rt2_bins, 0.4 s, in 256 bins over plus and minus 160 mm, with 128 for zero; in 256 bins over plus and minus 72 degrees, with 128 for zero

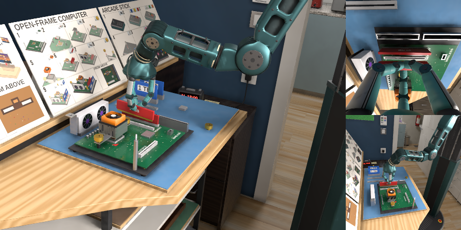R 502 -142 96, 5 4 -100, -51 86 1, 1, tips 0 -6 149, 5 3 151, -12 7 152. Base. Camera 478 946 563, -8 -91 -41, -100 5 7

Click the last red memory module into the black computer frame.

0 128 132 119 129 130 128 202 128 128 128 128 128 128 128 128 128 128 128 128
